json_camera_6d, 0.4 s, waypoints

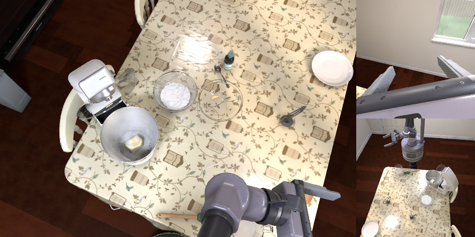R 337 220 632, 94 26 23, -7 79 -61, 110. Camera 1302, 0 -36 -93
{"arm": {"position": [0.337, 0.220, 0.632], "rotation": [0.346, -0.552, -0.759, -0.071, 0.791, -0.607], "gripper": 0.110}}

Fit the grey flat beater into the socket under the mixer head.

{"arm": {"position": [0.337, 0.256, 0.725], "rotation": [0.346, -0.552, -0.759, -0.071, 0.791, -0.607], "gripper": 0.110}}
